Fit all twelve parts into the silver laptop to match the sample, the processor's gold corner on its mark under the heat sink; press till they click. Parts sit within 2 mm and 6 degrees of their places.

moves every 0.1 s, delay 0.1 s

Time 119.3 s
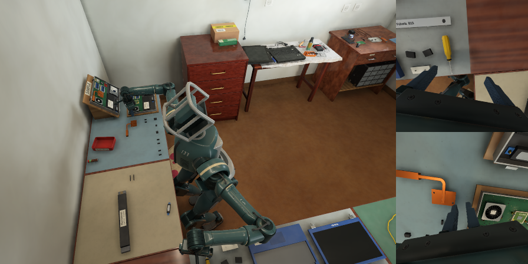C549 R383797546500600501457499590019e457745561 L505775308500600500401500511110e575742324

R502513471499524500500e493500498
R500509485499513500500
R500504495
hold
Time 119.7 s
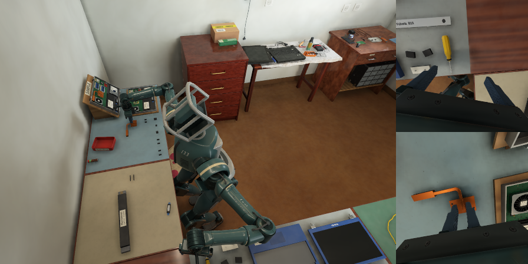C549 R384801538500600501478499598019e455745561 L505775308500600500401500511110e575742324

hold
R500508501
R500515502
R500515502
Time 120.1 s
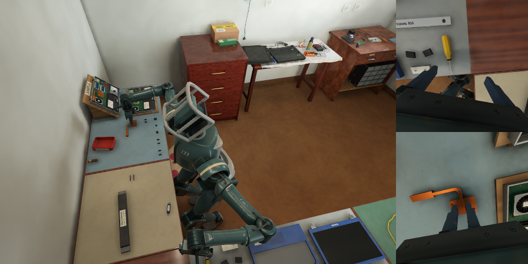C549 R384804538500600501478500598019e455745561 L505775308500600500401500511110e575742324

R500510501
R500505500
hold
hold
R500501500500500500481
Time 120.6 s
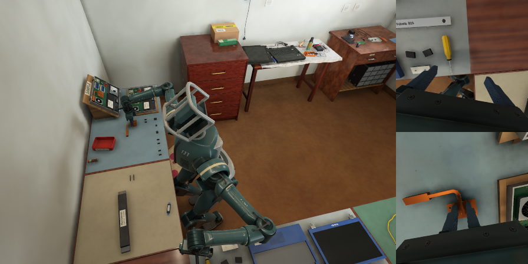C549 R384806538500600501478500597019e455744561 L505775308500600500401500511110e575742324

hold
hold
hold
hold
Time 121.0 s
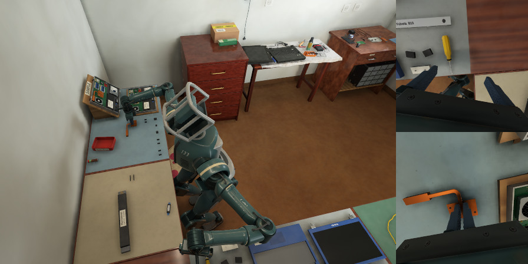C549 R384806538500600500478500597007e455744561 L505775308500600500401500511110e576742324

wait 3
R499485506
R498469514
R497468531
R496478547e504502501
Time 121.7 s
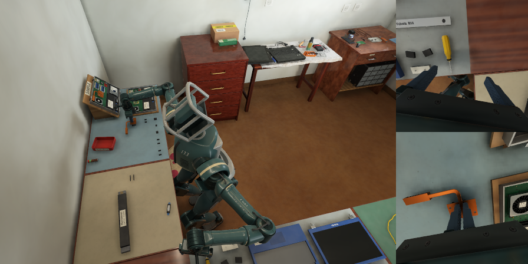C549 R383798543500600501478499597007e456744561 L505775308500600500401500511110e575742324

R495489556e502502500
R495495558e496501499
R495499559e492499498
R495501560e485498497
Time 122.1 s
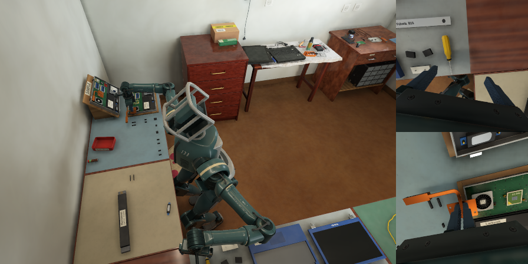C549 R381794567501600500478500598007e455744561 L505775308500600500401500511110e575742324

R494503560e480497494
R494506556e473497492
R496511545
R497515531
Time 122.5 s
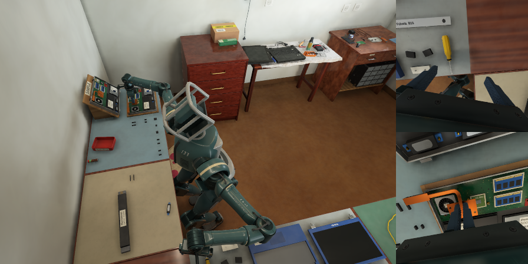C549 R379795591501600500478501598007e445743558 L505775308500600500401500511110e575743324

R498510516
R499504505
hold
hold
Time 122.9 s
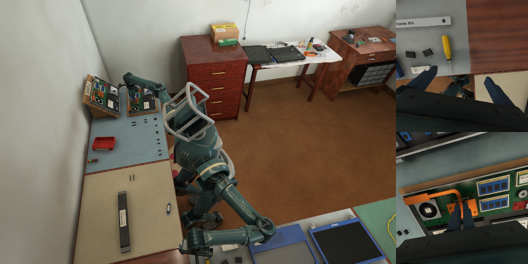C549 R378799597500600501478499597007e442743556 L505775308500600500401500511110e575743324

R499502500
R500504500
R500507500
R500508500
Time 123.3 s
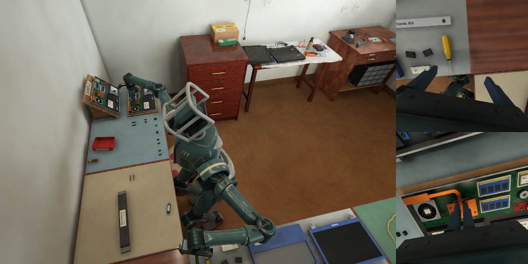C549 R378801597501600501478499597007e441743556 L505775308500600500401500511110e575743324

R500509500
R500510500
R500511500
R500515500
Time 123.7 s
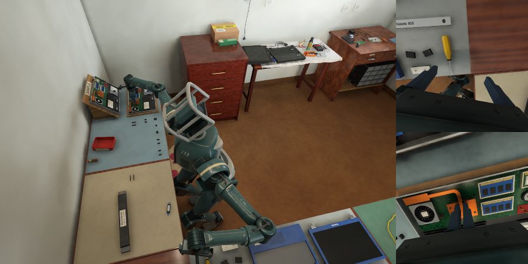C549 R378803597500600501478499597007e441743556 L506775307500600501401500511110e575742324

hold
R499515500
hold
hold
R499508500
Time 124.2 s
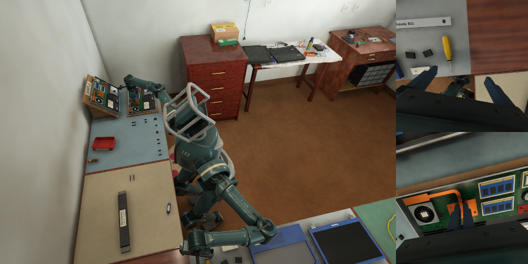C549 R379803597500600501478499598007e441743556 L506776307500600501401500511110e575743324

R499502500499500499510
R499501500500500500508
R499501500500500500500
hold
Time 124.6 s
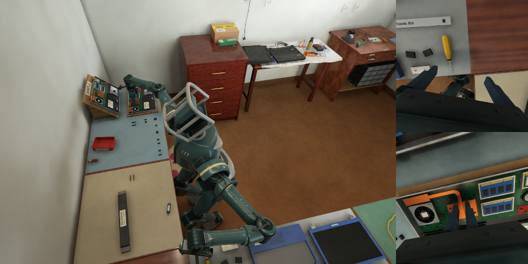C549 R378803597500600501478499597015e441743556 L505775308500600500401500511110e575743324

R500500500
R500495500
R500489498500501500540
R500484485500501501540
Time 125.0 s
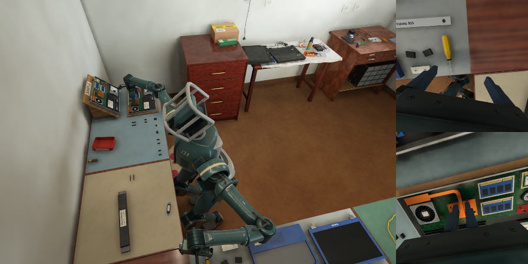C549 R378801597500600500478500598017e441743556 L505775308500600500401500511110e575743324

R500484469500500501540
R500488454501501500535e526504508
R500494442e522505507
R501498437499502500500e517503505
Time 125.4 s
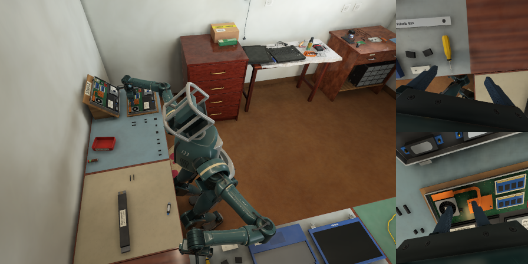C549 R378796578500600502479498598053e452744560 L505775308500600500401500511110e575743324

R503500436499502500500e511502503
R504500436499502500500e507500502
R506500436499502499500e501500500
R508500437499502499500e497501499
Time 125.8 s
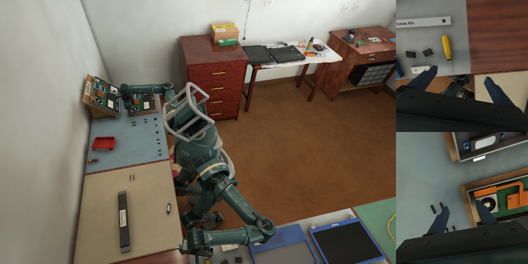C549 R380796551500600502483498598061e455744561 L505775308500600500401500511110e575743323

R509501436e493501498
R510501436499502500500
R511501437
R513500437499502499500
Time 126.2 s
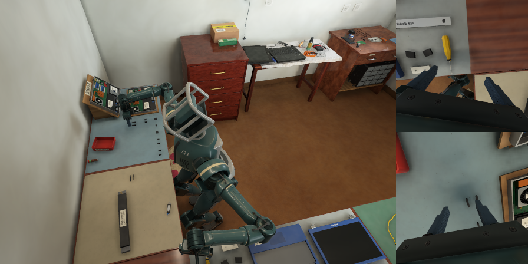C549 R385796524499600501485498599061e451744560 L505775308500600500401500511110e575742324

R515500438
R517501438499502500500
R518501439499502500500
R519500439
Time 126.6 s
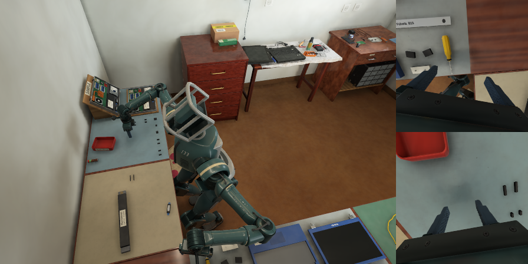C549 R392796497499600501488499599061e440742556 L505775308500600500401500511110e575742324

R520500440500502499500
R522500441
R523500441499502500500e458493467 Le500500499
R524500441499502500500e458491461
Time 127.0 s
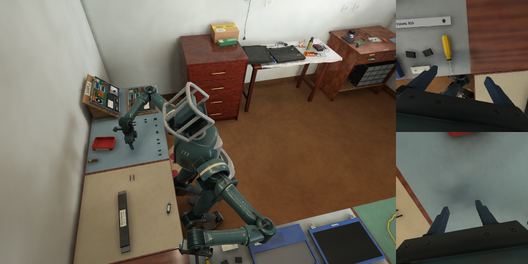C549 R402796472500600501490499599061e422741543 L505775308500600500401500511110e575743324

R525500443499502500500
R526500444500502500500
R528500443499503500500
R530500443e469495439
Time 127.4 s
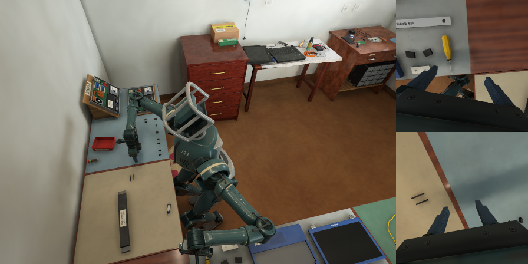C549 R414796447499600501493499600061e405738521 L505775308500600500401500511110e575743323

R530500445499502499500e476493435
R531500446500502499500
R533500446500502500500
R534499446499502500500
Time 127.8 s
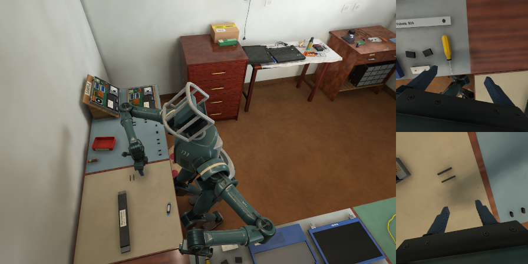C549 R427796423500600501496499600061e397736491 L505775308500600500401500511110e575743323

R535500447
R536500448499502500500
R537500449
R538500450499502500500
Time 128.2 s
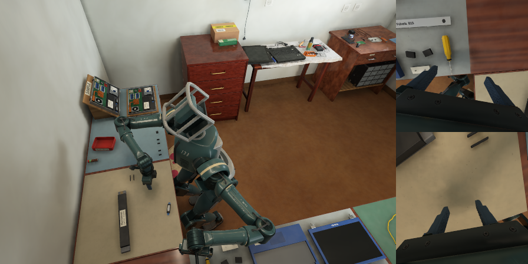C549 R443796401499600501499499600061e400736462 L505775308500600500401500511110e575743323

R539501450
R540502451500501499500
R539505454500502499500
R531510463499502500500
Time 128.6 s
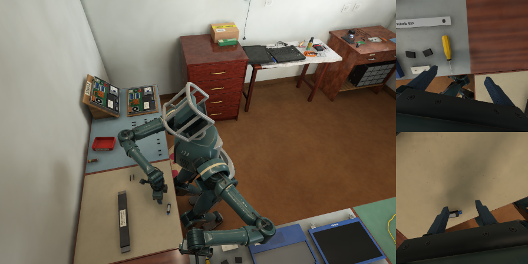C549 R461797380500600501502499600061e413737438 L505775308500600500401500511110e575743323

R521514474
R510510487
hold
hold
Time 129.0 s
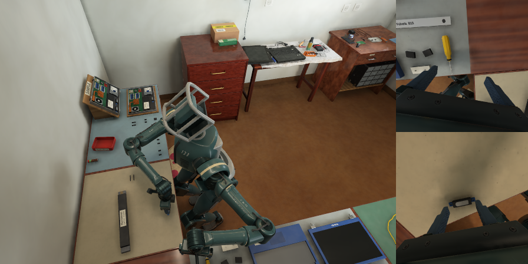C549 R467801373500600500502500600061e419739431 L505775308500600500401500511110e575743323

hold
R500508500
R501514500
R501514500
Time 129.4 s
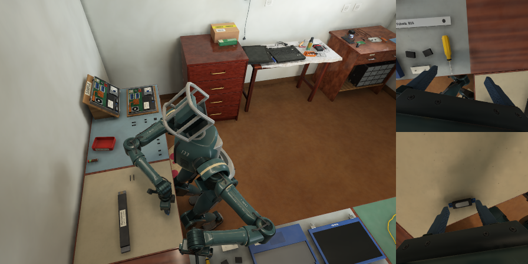C549 R467804373500600500502500600061e419741431 L505775308500600500401500511110e575743323

R500509500
R499505500
R500502500
hold
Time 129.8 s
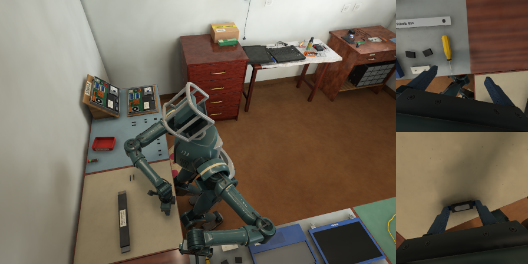C549 R467806373500600500502500600061e419742431 L505775308500600500401500511110e575743323

R500500500500500500485
hold
hold
hold
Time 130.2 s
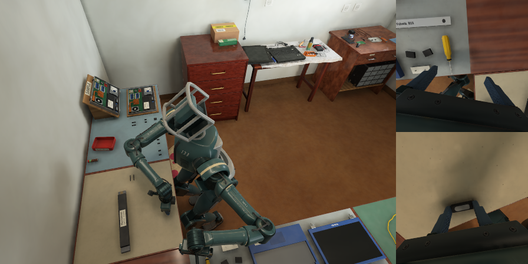C549 R467806373500600500502500600049e419742431 L505775308500600500401500511110e575743323

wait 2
R495483504500503500500
R488468511500506500500
R474469524500513500500
R462480537500520500500
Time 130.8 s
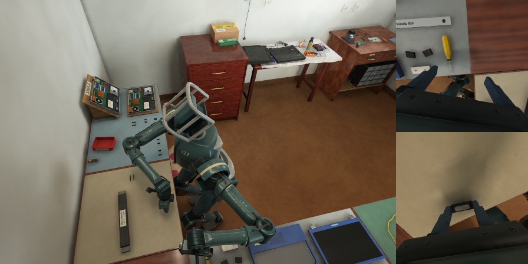C549 R463798377500600500509500600049e414737437 L505775308500600500401500511110e575743323

R457490545500523500500
R459496548500523500500
R461499551501523500500
R463501552501523500500
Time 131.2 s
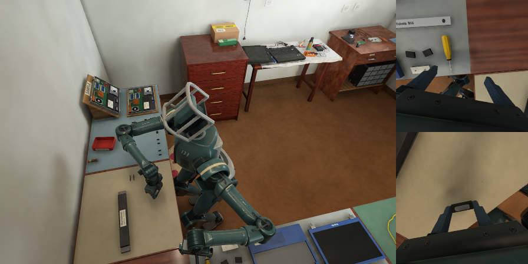C549 R445794396500600499541501591049e401735461 L505775308500600501401500511110e575743323

R465501554501523500500e486495566
R467501555501523500500
R469500556501523500500
R471501557501523500500
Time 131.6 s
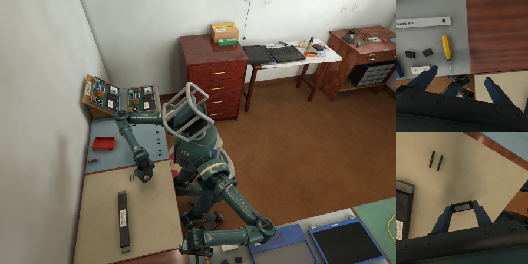C549 R430794419500600500570500571049e397734491 L505775308500600501401500511110e575743323

R474501558501523500500
R475500559500523500500
R477500560500523500500
R479500560501523500500
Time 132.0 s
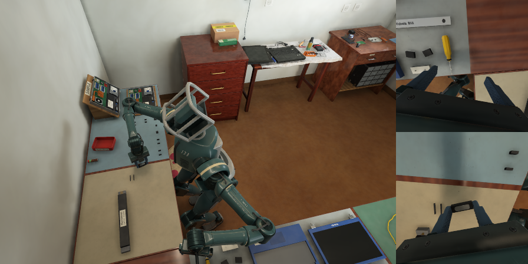C549 R419794444500600499590500543049e406737522 L505775308500600501401500511110e575743323

R482500561501522500500
R484500561501522500500
R485501562501523500500
R487501563501523500500
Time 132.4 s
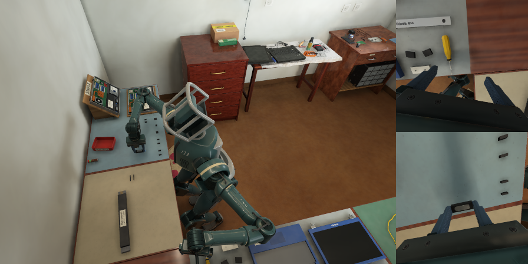C549 R411794470500600500599500511049e427741547 L505775308500600501401500511110e575743323

R489500564501523500500
R491500563500523500500e559511527
R493500563500523500500e556512520 Le500498501
R495500564501523500500e553511515
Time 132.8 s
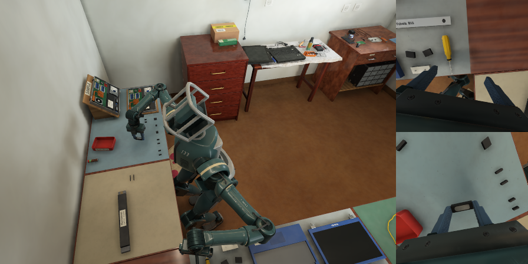C549 R406794498501600500597499476049e452745560 L505775308500600501401500511110e575743323

R497500563501523500500e547509509
R499500564501523500500
R502500564501523500500
R504500564501523500500e535503501
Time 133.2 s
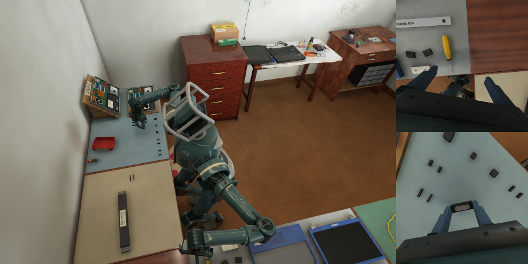C549 R405794525501600500583499445049e472748563 L505775308500600500401500511110e575742324

R506500563500523500500e529505499
R508500563500523500500e524505498
R511500562501523500500e521501498
R514500561501522500500e517499498
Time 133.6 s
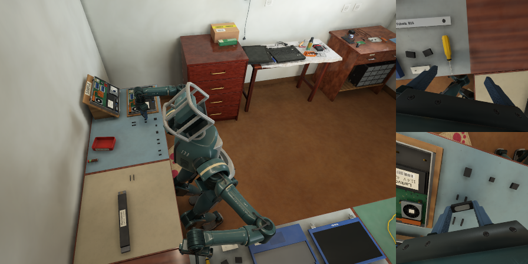C549 R408794553501600499559499419049e483750563 L505775308500600500401500511110e575743324

R517502561501522500500e515500498
R519505558501522500500e512501498
R516511546501518500500e509502498
R511514530501512500500e507503498
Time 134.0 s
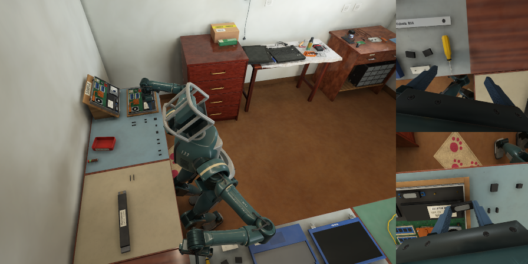C549 R416795578501600500530500405049e489750562 L505775308500600500401500511110e575743323

R506511515501507500500
R502504505
hold
hold
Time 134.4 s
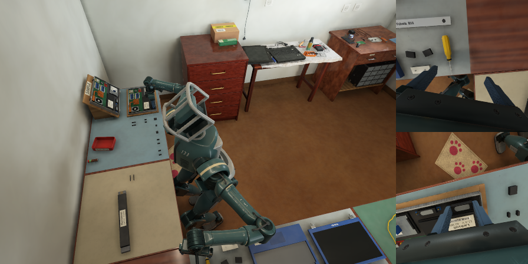C549 R418799584501600501521500402049e489751561 L505775308500600500401500511110e575743323

hold
R499502499
R499504499500499500500
R499506500
R499508500
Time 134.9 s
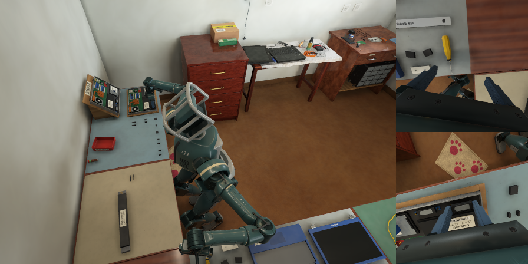C549 R418800584501600501522501403049e489751562 L505775308500600500401500511110e575743323

R500508500
R500507500
R500504500
hold
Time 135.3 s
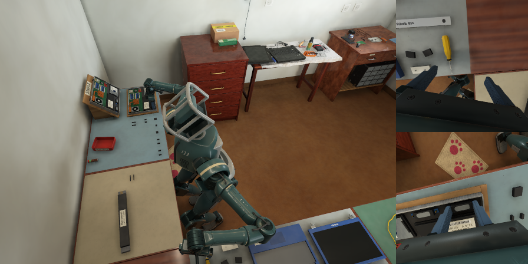C549 R418803584501600501522501403049e489751561 L505775308500600500401500511110e575743323

hold
R500500500
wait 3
R500500500500500500506
hold
hold
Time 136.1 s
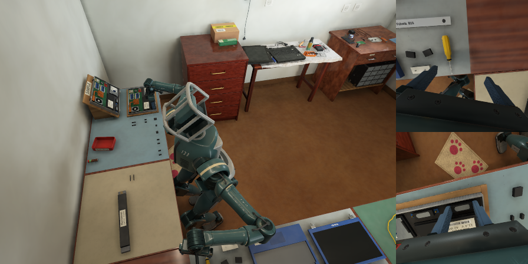C549 R418803584501600501522500403053e489751561 L505775308500600500401500511110e575743323

hold
R500498500
R500493500
R500485499500500500505
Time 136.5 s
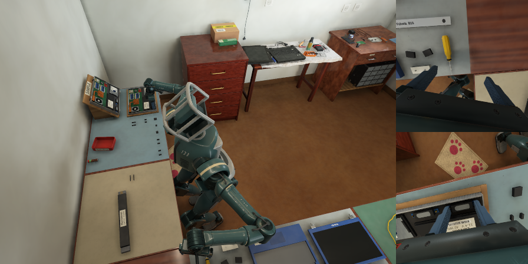C549 R418802584501600501522500403055e489751561 L505775308500600500401500511110e575743323

R500472498500499500500
R501459495500497500500
R503450487500494500500e504468500 Le500500499
R504451481500493500500e508456498
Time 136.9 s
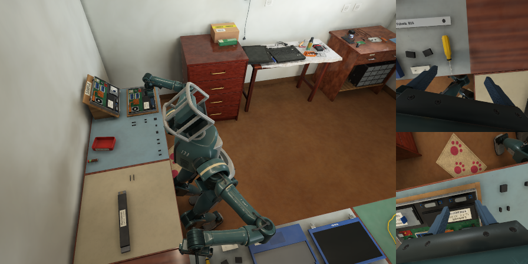C549 R418785581501600501527500404060e490743562 L505775308500600500401500511110e575743323

R504460479500493500500e506466497
R503474482500495500500e506482497
R502489491e501494499
R501497498
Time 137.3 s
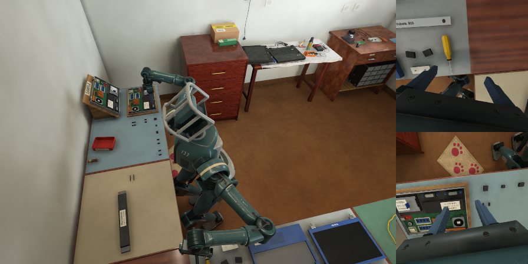C549 R420773574501600501534501406060e492733561 L505775308500600500401500511110e575743323

hold
hold
hold
hold
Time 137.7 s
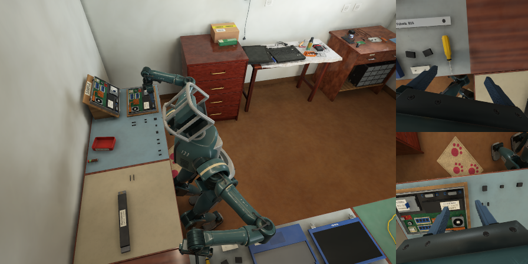C549 R420773574501600501533501406060e492733561 L505775308500600500401500511110e575743323

hold
hold
hold
hold
